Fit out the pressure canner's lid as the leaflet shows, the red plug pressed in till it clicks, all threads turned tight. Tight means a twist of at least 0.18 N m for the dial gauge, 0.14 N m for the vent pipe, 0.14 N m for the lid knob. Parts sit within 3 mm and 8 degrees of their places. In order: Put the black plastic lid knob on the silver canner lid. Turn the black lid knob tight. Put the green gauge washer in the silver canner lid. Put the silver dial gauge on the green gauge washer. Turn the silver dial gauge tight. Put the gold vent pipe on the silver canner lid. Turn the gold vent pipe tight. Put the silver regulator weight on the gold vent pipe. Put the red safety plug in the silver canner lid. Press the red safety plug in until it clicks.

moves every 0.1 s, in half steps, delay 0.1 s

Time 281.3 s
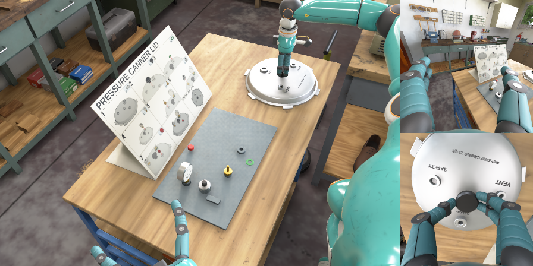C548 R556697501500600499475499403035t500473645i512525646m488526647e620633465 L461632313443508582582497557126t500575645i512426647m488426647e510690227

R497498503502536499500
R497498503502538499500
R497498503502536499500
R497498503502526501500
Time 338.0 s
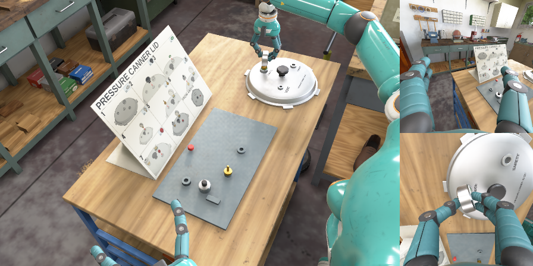C548 R539686509500600500589500454018t500484645i512516646m488522647e599638466 L460632313443508582582497557126t500575645i512426647m488426647e509690227

R499498498500520500500
R499498498500510500500
hold
hold
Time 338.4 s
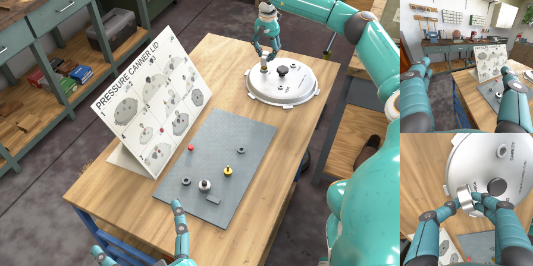C548 R539686509500600500580500440018t500484645i512515646m488522647e599638466 L460632313443508582582497557126t500575645i512426647m488426647e509690227

R499498498500520500500
R499498498501536502500
R499498498501526502500
hold
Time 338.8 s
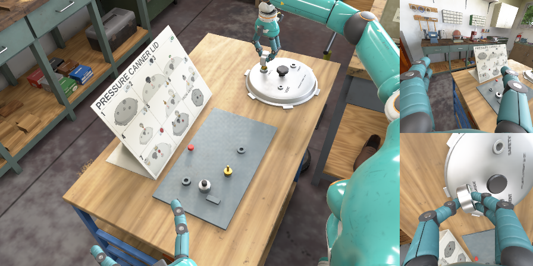C548 R539686509500600500572500430018t500484645i512515646m488522647e600638466 L460632313443508582582497557126t500575645i512426647m488426647e509690227

hold
Rt500516493i500490496m500485495
R499498498500500500500t500506498i500496499m500495499
Rt500499500i500501500m500501500
R499494498t500498500i500502500m500502500
R499474498t500497500i500503500m500503500
